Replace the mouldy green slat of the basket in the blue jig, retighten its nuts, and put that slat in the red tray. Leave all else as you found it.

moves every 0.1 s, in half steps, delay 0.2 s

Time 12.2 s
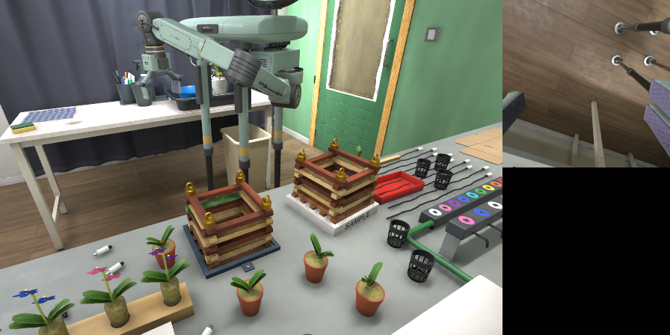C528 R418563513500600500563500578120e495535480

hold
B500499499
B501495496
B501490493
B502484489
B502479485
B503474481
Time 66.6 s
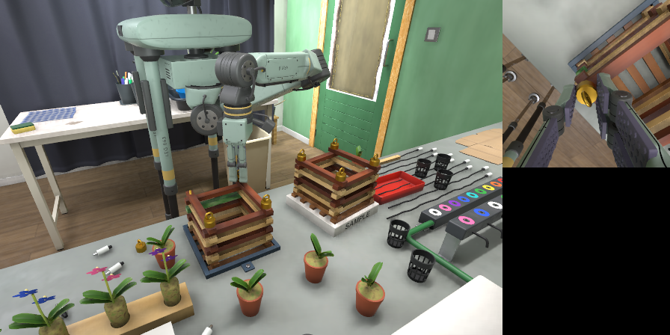C528 R493587405500600500492500400022e548536476

R500500500500424500500
R500500500500470500500
hold
hold
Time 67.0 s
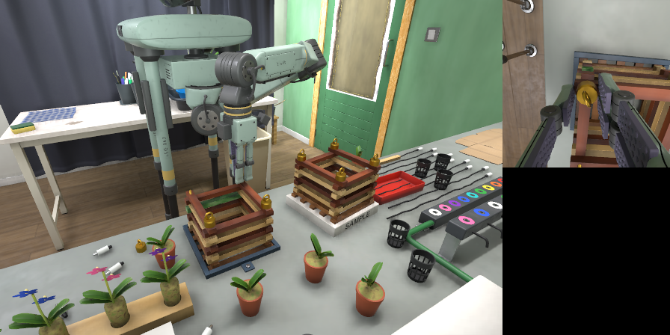C528 R493587405500600500555500417029e545529479

R500500500
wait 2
R500500500500548500500
R500500500500598500500e530562472
R500500500500624500500
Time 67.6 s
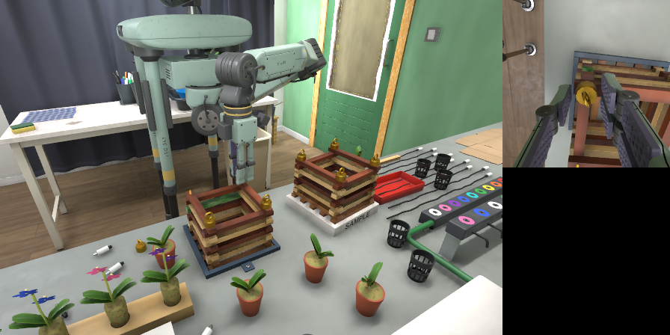C528 R493587405500600500554500416032e544529479

R500502500500622500500
R500500500500622498500e514544475
R502500500500626498500e507524485
R500500500500624500500e504510494
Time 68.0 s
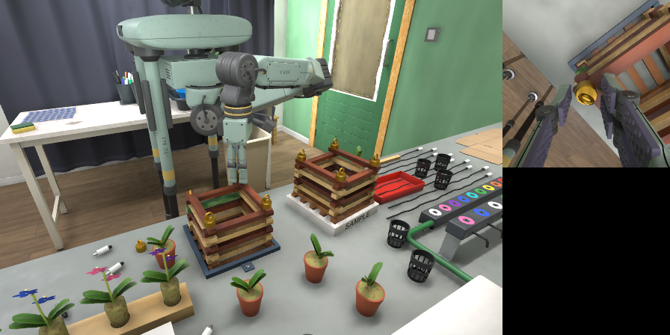C528 R493587405500600500472500404032e550542474

R500500500500626500500e500500498
R500500500500624500500e500500500
R500500500500624500500e500504496
R500500498500626500500e500502498
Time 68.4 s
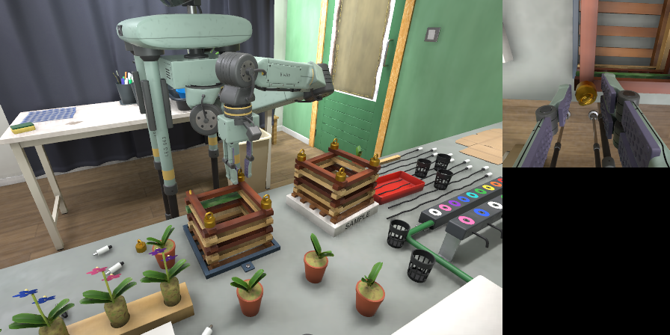C528 R494587405500600500409500460032e551545472

R500500498500624500500e496488502
R500500500500626500500e498492504
R500500500500626500500e502504498
R500500500500628500500e502504500
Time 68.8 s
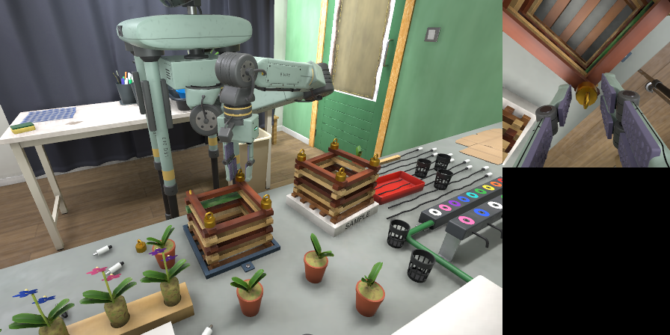C528 R494587404500600500410500544032e551545471

R500500500500626500500e500498502
R500500500500624500500e502504500
R500500500500626500500e502506498
R500500500500624500500e500500500
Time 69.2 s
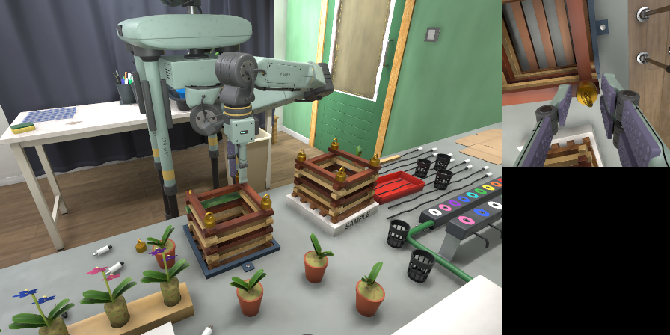C528 R494587405500600500478500597032e551545471

R500500500500624500500e496490502
R498500500500624500500e500498500
R500500500500626500500e500500500
R500500500500624500500e500498502
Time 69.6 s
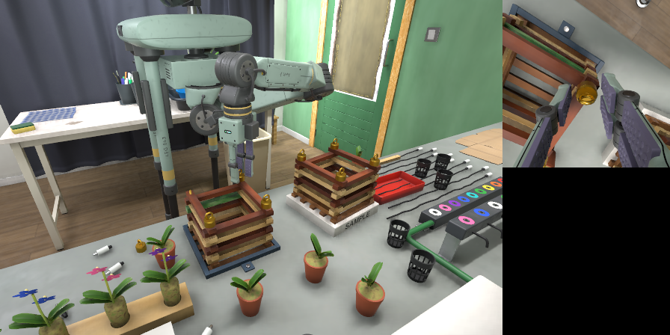C528 R493587404500600500560500580032e551545471

R500500500500624500500e500502500
R500500500500626500500e502506498
R500500500500616500486
R500500502500576500500
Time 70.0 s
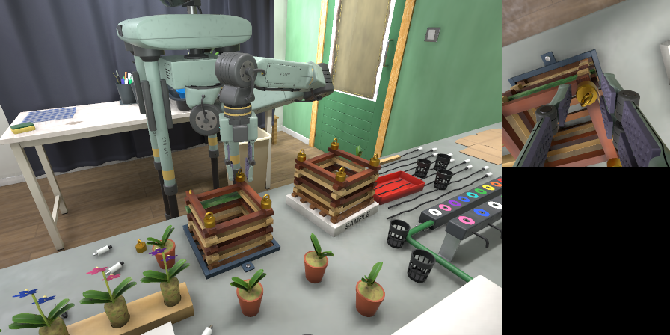C528 R493587405500600500600500504032e551545471

R500502500500522500500e502508496
R500500500500456500500
R500498500500406500500
R500500500500382500500e479430536
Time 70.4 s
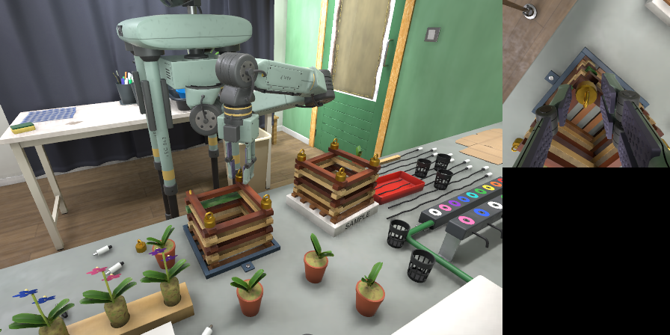C528 R493587404500600500594500465032e552549469

R500500500500374500500e480444528
R500500500500374500500e487468515
R500500500500376500500e496490504
R500500500500376500496e500498502
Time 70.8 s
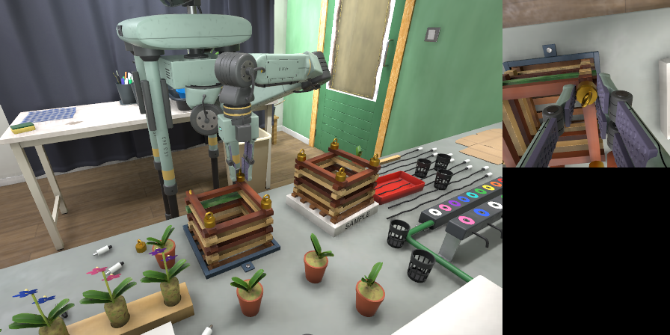C528 R493587405500600500589500546022e548538475

R500500500500374500500e502506498
R500500500500376500500e498498502
R500500500500372500500e500498502
R500500500500372500500e502502500
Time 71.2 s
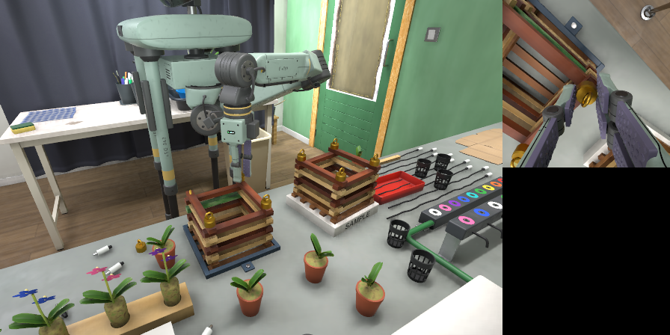C528 R494587405500600500523500597022e548537476

R500500500500374500500e502504498
R500500500500374500500e502504500
R500500500500374500500e498496502
R500500500500374500500e500498502
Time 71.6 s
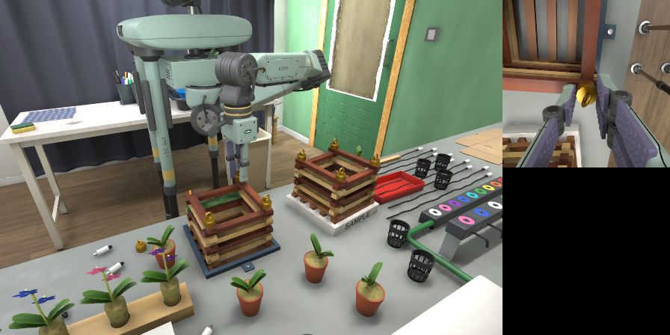C528 R494587405500600500439500579022e548537476

R500500500500374500500e500498502
R500500500500374500500e502504500
R500500500500374500500e498496502
R500500500500376500500e498498500
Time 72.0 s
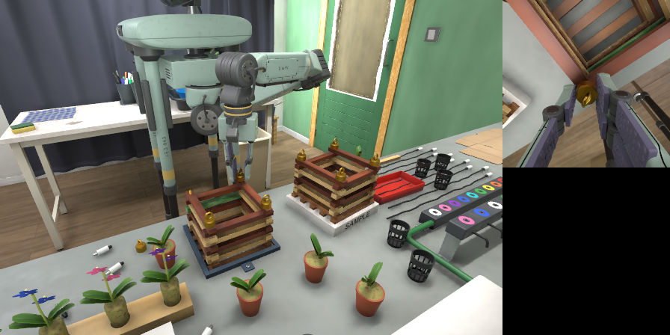C528 R494587405500600500401500514022e548536476

R500500500500374500500e502506498
R500500500500372500500e502506498
R500500500500374500500e500502498
R500500500500376500500e496494500
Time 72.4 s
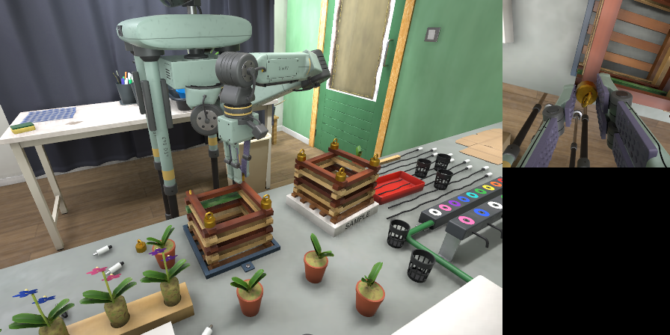C528 R494587405500600500435500424022e548536476

R500500500500376500500e498498498
R500500500500376500500e490480507
R500500500500382500510
R500500500500424500500
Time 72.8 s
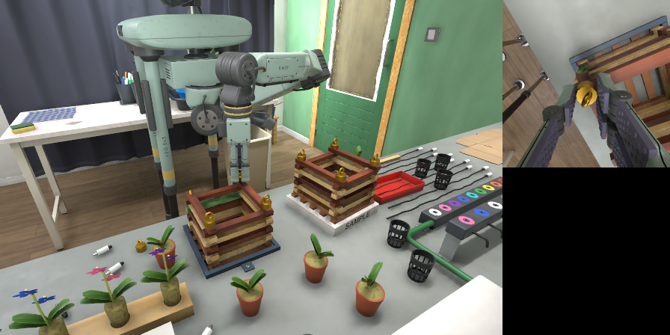C528 R493587405500600500517500401022e548536476

R500500500502468500500
hold
R500500500500500500500
hold
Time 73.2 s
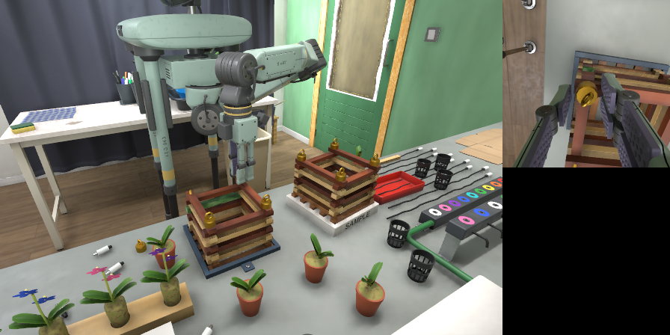C528 R493587405500600500559500419032e545529479

R500500500
hold
hold
R500500500500550500500e517534485
R500500500500598500500
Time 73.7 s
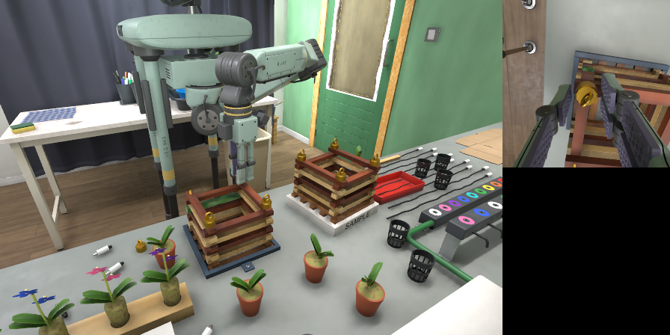C528 R493587405500600500558500419032e545529479

R500500500500624500500
R500500500500622500500e525572464
R500500500500622500500e516548475
R502502498500622500500e503514492
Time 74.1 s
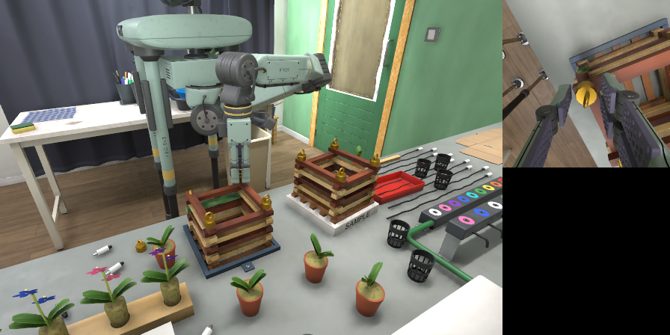C528 R494587405500600500497500400032e549539475

R500500500500624498500e500500498
R500500500500624500500e500500498
R500500500500626500500e500498500
R500500500500624500500e500500500
